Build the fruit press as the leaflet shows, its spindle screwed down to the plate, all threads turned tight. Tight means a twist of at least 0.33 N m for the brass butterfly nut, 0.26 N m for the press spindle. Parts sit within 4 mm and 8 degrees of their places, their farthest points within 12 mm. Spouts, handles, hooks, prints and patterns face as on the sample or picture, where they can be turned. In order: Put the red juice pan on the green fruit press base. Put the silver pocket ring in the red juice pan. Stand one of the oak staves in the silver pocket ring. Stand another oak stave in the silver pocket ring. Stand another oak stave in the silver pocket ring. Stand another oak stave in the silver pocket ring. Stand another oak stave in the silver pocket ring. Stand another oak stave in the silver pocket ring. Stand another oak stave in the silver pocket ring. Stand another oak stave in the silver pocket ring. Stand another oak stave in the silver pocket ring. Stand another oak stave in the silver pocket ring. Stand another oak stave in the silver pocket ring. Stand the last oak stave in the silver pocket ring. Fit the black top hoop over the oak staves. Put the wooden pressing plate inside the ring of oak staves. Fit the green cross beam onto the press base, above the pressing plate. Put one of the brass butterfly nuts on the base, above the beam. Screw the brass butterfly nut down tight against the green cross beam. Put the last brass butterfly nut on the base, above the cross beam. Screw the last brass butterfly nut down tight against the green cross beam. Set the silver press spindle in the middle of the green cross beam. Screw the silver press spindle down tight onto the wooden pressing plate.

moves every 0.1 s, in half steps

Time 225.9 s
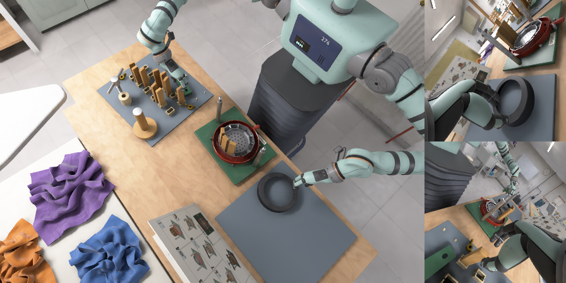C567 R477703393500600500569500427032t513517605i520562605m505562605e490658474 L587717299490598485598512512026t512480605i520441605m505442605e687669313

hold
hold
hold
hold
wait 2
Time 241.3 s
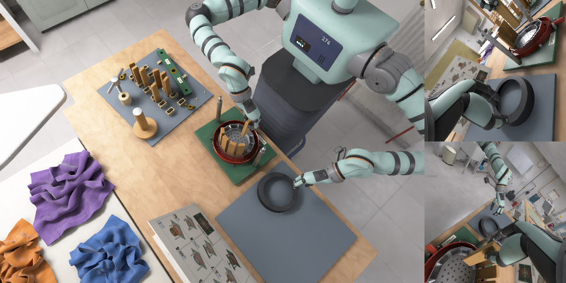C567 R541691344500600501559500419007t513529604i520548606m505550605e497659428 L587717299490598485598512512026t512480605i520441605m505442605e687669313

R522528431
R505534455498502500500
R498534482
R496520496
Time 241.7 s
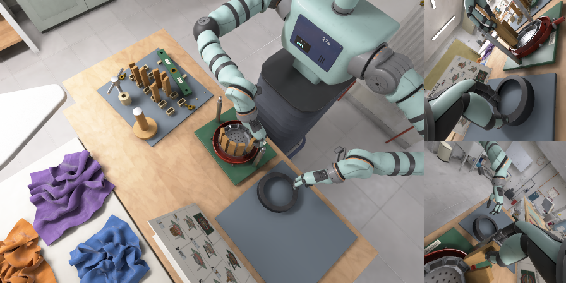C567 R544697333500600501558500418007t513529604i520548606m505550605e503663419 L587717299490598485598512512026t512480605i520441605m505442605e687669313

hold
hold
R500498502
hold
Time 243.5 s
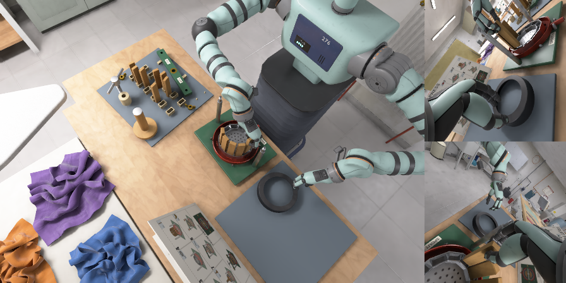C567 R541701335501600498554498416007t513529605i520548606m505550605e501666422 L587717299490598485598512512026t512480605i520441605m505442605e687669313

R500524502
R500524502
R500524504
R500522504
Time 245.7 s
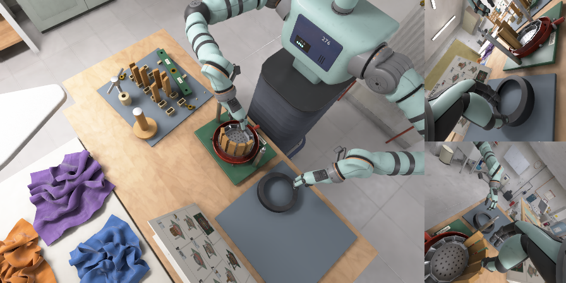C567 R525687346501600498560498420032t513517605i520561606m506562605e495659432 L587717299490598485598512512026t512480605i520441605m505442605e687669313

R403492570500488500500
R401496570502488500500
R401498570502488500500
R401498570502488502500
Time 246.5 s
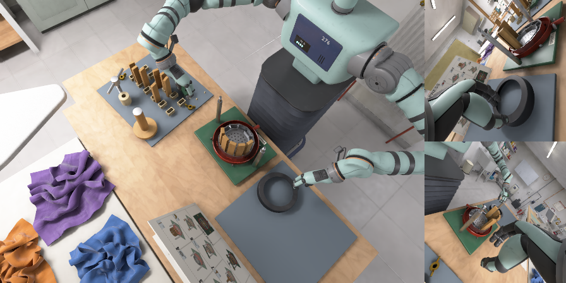C567 R481687376501600498573498432032t513517605i520561606m506562605e489659455 L587717299490598485598512512026t512480605i520441605m505442605e688669313

R401502570502488502500
R403504568502488502500
R411508563502490502500
R420512558502492502500
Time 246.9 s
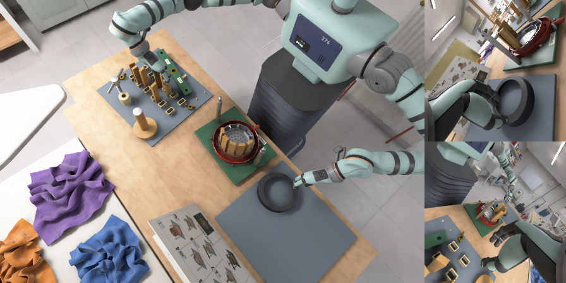C567 R460689390501600499579499438032t513517605i520561606m506562605e489657455 L587717299490598485598512512026t512480605i520441605m505442605e688669313

R437520546502492502500
R457530531
R478542519502498502500
R491552509502498502500
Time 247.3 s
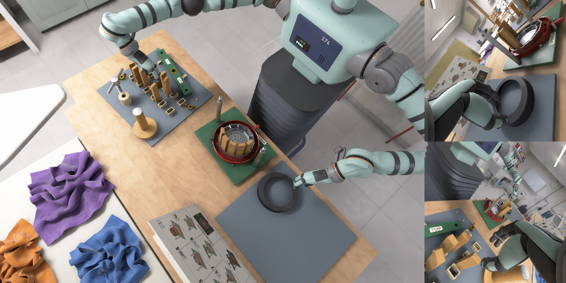C567 R452697396501600499581499441032t513517605i520561606m506562605e490657449 L587717299490598485598512512026t512480605i520441605m505442605e688669313

R498554504e506538485
R502546502e507536491
R502526504e504522496
Re502508496
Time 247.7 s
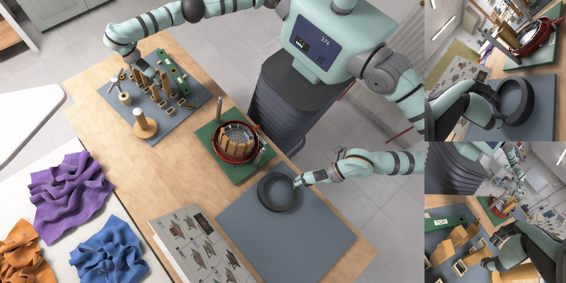C567 R452705396501600500581499441032t513517605i520561606m506562605e491664447 L587717299490598485599512512026t512480605i520441605m505442605e688669313

R504498502
hold
hold
hold
hold
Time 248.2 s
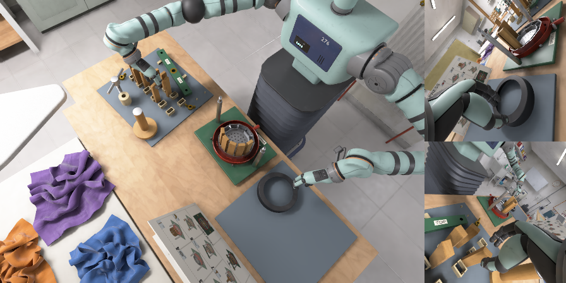C567 R452705396500600500581500441032t513517605i520561606m506562605e491664447 L587717299490598485598512512026t512480605i520441605m505442605e688669313

R500512502500502500500t500508499i500493499m500495500
R500528502
R502532500498504502500t500507500i500493500m500495500
R502528500t500504500i500495500m500495500
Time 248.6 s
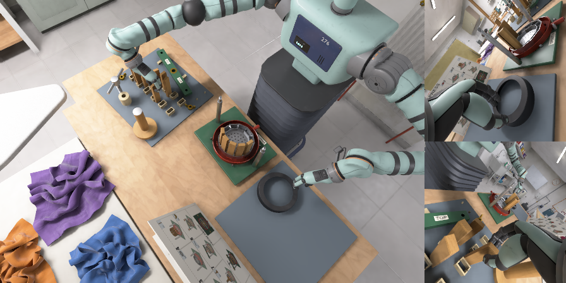C567 R451711396500600500580500439019t513524604i520555605m506557605e491667447 L587717299490598485598512512026t512480605i520441605m505442605e688669313

R502516502t500503500i500495500m500495500
Rt500504500i500494500m500495500
Rt500504500i500495500m500495500
Rt500504500i500495500m500495500
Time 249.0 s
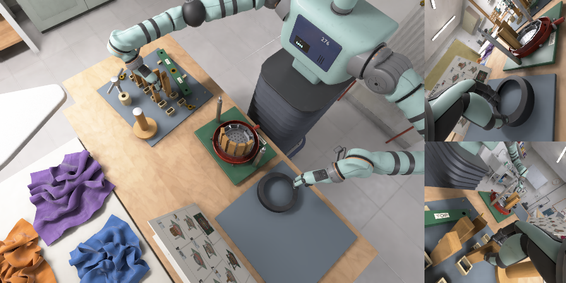C567 R451713396500600500579500439010t513527605i521549606m506551605e491668447 L587717299490598485598512512026t512480605i520441605m505442605e688669313

Rt500499500i499499500m500495500
Rt500501500i499498500m500499500
Rt500506498i499497499m500499499
Rt501512497i499495498m499498498
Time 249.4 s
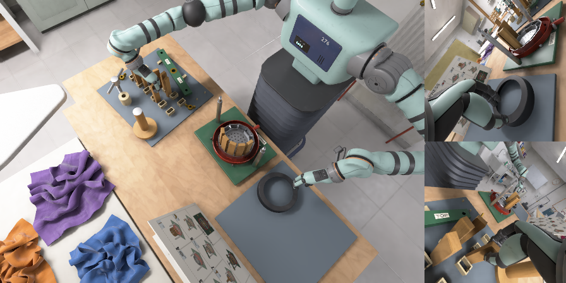C567 R451713396500600500579500439009t513527605i520548606m506549605e491668447 L587717299490598485598512512026t512480605i520441605m505442605e688669313

Rt501513496i499494498m499496498
Ri499494498
Rm500495498
hold
hold
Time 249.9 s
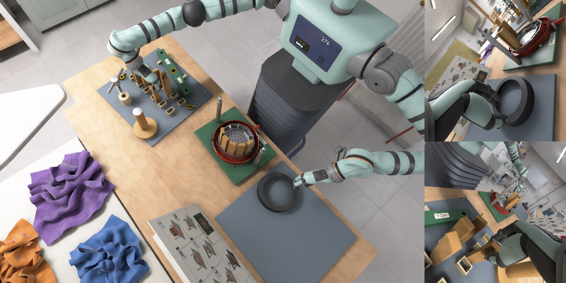C567 R451713396500600500579500439007t513529604i520548606m505549605e491668447 L587717299490598485598512512026t512480605i520441605m505442605e688669313

R504496504
hold
hold
hold
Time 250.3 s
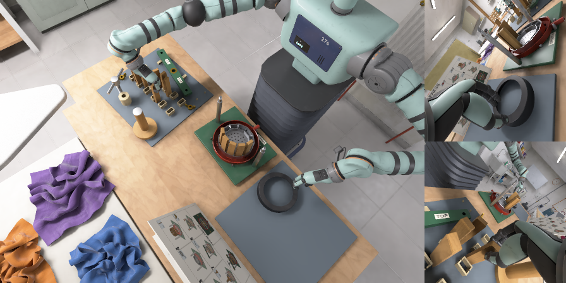C567 R452713396500600500580500439007t513529604i520548606m505549605e491668448 L587717299490598485598512512026t512480605i520441605m505442605e688669313

R502488502
R502476502
R502460502
R506448501
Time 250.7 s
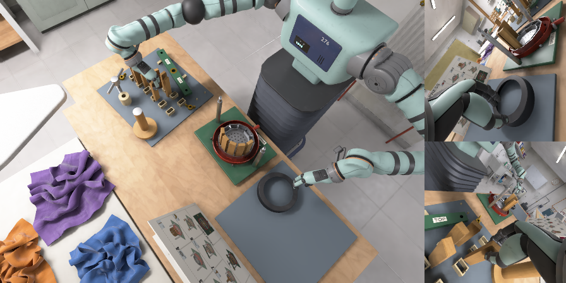C567 R452707395500600500579500439007t513529604i520548606m505549605e491666448 L587717299490598485598512512026t512480605i520441605m505442605e688669313

R519440492
R538438478500498500500
R562450463500496500500
R583468450500494498500
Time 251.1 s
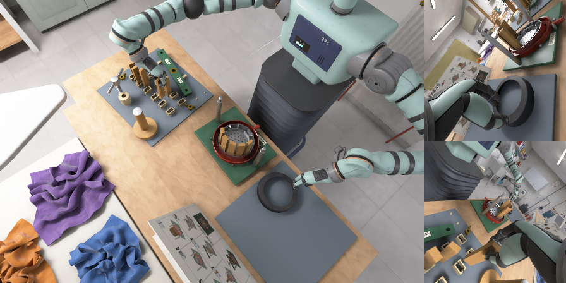C567 R462696389499600500581501441007t513529604i520548606m505549605e490664452 L587717299490598485599512512026t512480605i520441605m505442605e688669313

R592482445500494498500
R594488443500494498500
R596490443498494498500
R596490443498494498500
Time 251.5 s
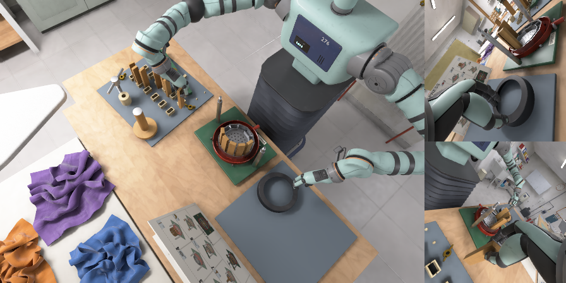C567 R483693376499600500583501445007t513529604i520548606m505549605e490667451 L587717299490598485598512512026t512480605i520441605m505442605e687669313

R596492443500494498500
R596492445500494498500
R599492448498494498500
R599492452498494498500
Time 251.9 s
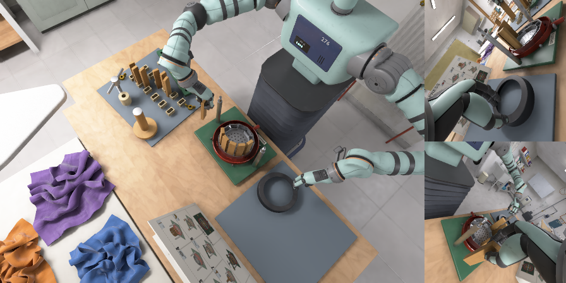C567 R501692365499600500586500448007t513529604i520548606m505549605e493668443 L587717299490598485599512512026t512480605i520441605m505442605e687669313

R602492462498494500500
R605494470500494500500
R606494474500494498500
R605494470498496498500
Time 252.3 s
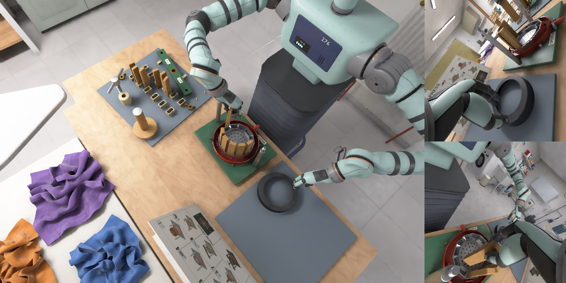C567 R524691357499600500588501452007t513529604i520548606m505549605e496669434 L587717299490598485598512512026t512480605i520441605m505442605e688669313

R602498460498496498500
R595504453500494498500
R576514445500494500500
R556524443498496500500
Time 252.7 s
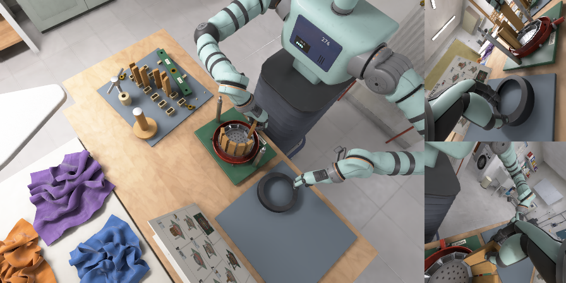C567 R546694344499600500590501456007t513529604i520548606m505549605e503670420 L587717299490598485598512512026t512480605i520441605m505442605e687669313

R532532460498498498500
R512534481498498500500
R502522496
hold
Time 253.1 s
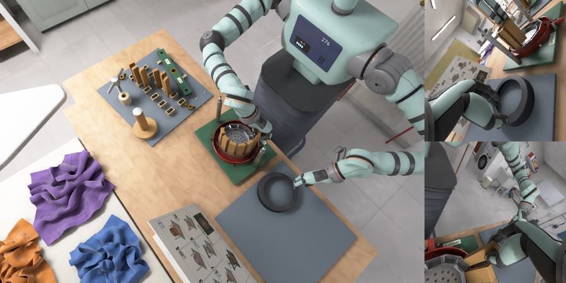C567 R549700340500600500590500457007t513529604i520548606m505549605e508673415 L587717299490598485598512512026t512480605i520441605m505442605e687669313

hold
hold
hold
hold
hold
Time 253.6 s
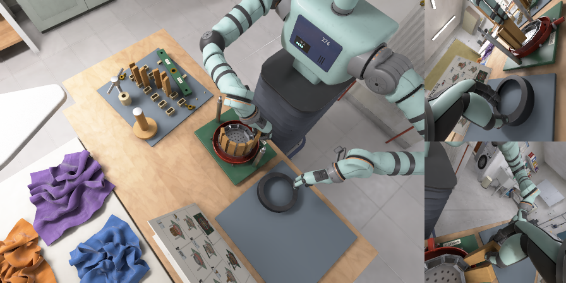C567 R549700340499600500590500457007t513529604i520548606m505549605e508674415 L587717299490598485598512512026t512480605i520441605m505442605e687669313

hold
Ri498493497
hold
R498496502
hold
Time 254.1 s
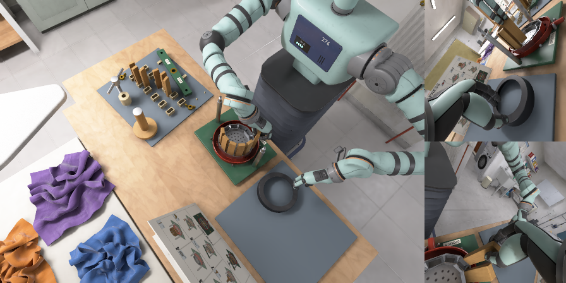C567 R549700340499600500590500457007t512529604i520548605m505549605e508674415 L587717299490598485598512512026t512480605i520441605m505442605e687669313

hold
R500498504
hold
R497500506500502498500
R489502509498504498500
R489508507498504500500
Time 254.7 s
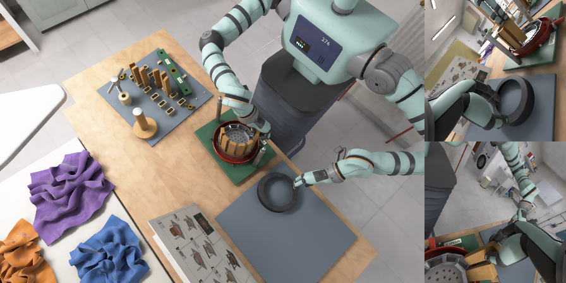C567 R547700340500600499590499456007t512529604i520548605m505549605e507675417 L587717299490598485598512512026t512480605i520441605m505442605e687669313

R494518505
R500524504
R502524504
R502524504
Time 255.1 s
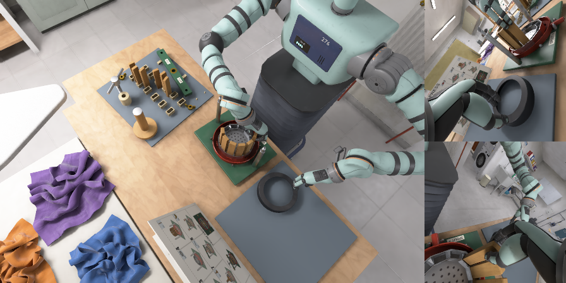C567 R547706340500600499589499455007t512529604i520548605m505549605e508678418 L587717299490598485598512512026t512480605i520441605m505442605e687669313

R500524502
R498516502
hold
hold
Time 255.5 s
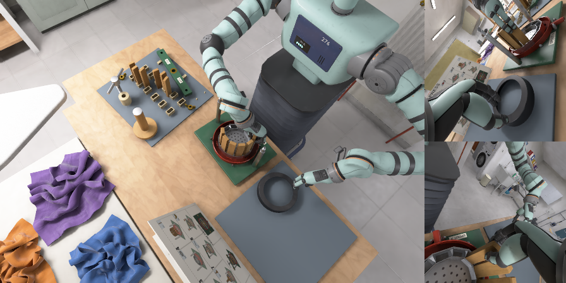C567 R547710340500600499589499455007t512529604i520548605m505549605e508680418 L587717299490598485598512512026t512480605i520441605m505442605e687669313

Rt501508498i499495499m500496499
R500496504t500503499i500498499m500499499
Rt500499500i500501500m500501500
R500492502t500499500m500501500
R500468502t500498500i500502500m500502500
R500442504t500498500i500502500m500503500
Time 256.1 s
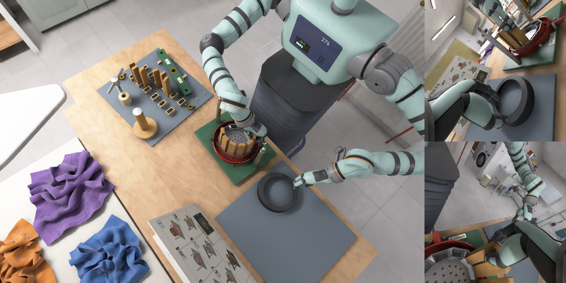C567 R547707340500600499589499455011t512526605i520549606m506551605e508678418 L587717299490598485598512512026t512480605i520441605m505442605e687669313

R500426504t500495500i500506500m500505500
R498424504t501497500
R485436512500502498500
R469450524
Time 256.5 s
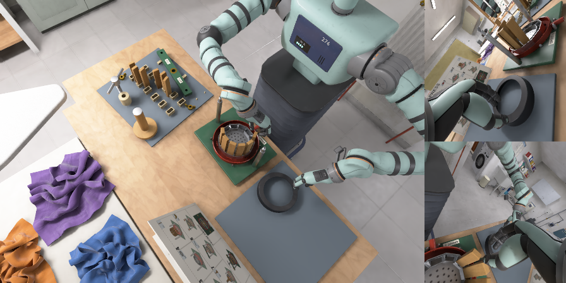C567 R545692341500600499589499454019t513523605i520555606m506555605e505669417 L587717299490598485598512512026t512480605i520441605m505442605e687669313

R446460538500502500500
R425468551
R408476561502502500500
R399482568502504500500
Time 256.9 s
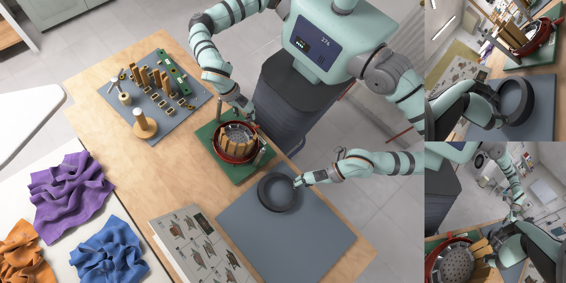C567 R530685351500600499588499453020t513523605i520555606m506556605e497665428 L587717299490598485598512512026t512480605i520441605m505442605e687669313

R398486572
R396488572500502500500
R396494574502504500500
R398498578502504500500
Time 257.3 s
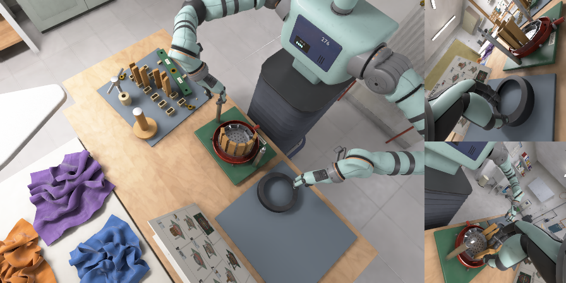C567 R510683365501600499587499451020t513523605i520555606m506556605e491663444 L587717299490598485598512512026t512480605i520441605m505442605e688669313

R401502582
R403504584502502502500
R403508584502504502500
R405512583
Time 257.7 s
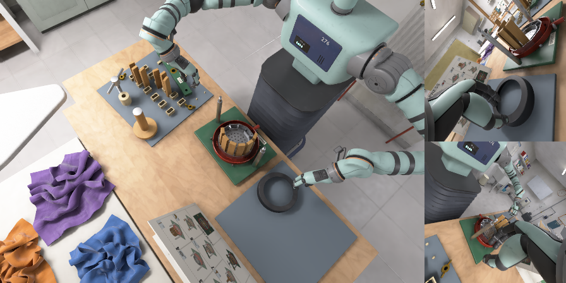C567 R485684384501600499586499448020t513523605i520555606m506556605e489661459 L587717299490598485598512512026t512480605i520441605m505442605e688669313

R409516581502504500500
R414518576
R431526562
R451534546500502502500
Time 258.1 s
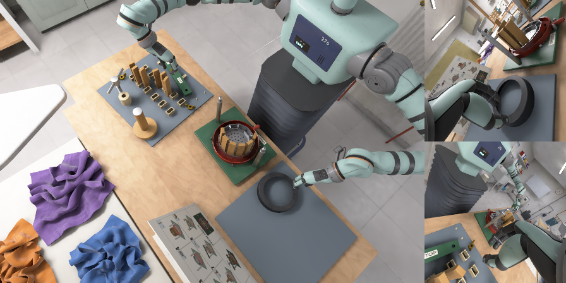C567 R467689400501600499585499447020t513523605i520555606m506556605e489660465 L587717299490598485598512512026t512480605i520441605m505442605e687669313

R473546527
R489556513
R497556506
R500548502
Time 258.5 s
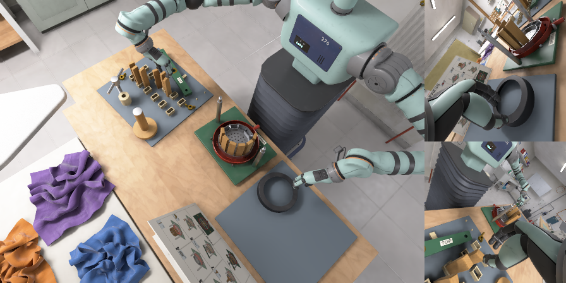C567 R463700404501600499584499446020t513523605i520555606m506556605e490666467 L587717299490598485598512512026t512480605i520441605m505442605e687669313

R502528502
R502508502
hold
hold
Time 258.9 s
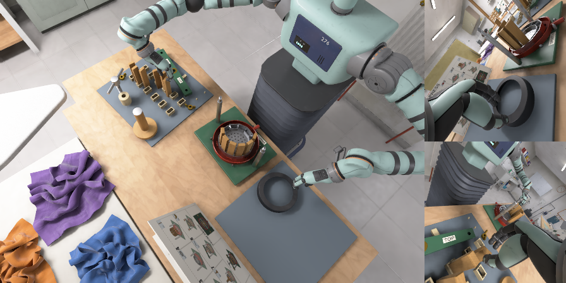C567 R463704404500600500584499446020t513523605i520555606m506556605e490669467 L587717299490598485598512512026t512480605i520441605m505442605e687669313

hold
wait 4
R504496500
hold
hold
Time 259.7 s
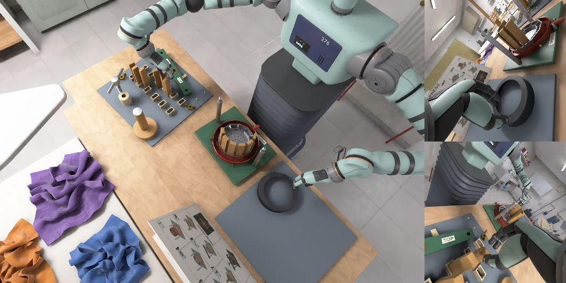C567 R463704403500600500584500446020t513523605i520555606m506556605e490669467 L587717299490598485598512512026t512480605i520441605m505442605e687669313

hold
R504502500500498500500
R508506497502494500500
R508510497
R504514500
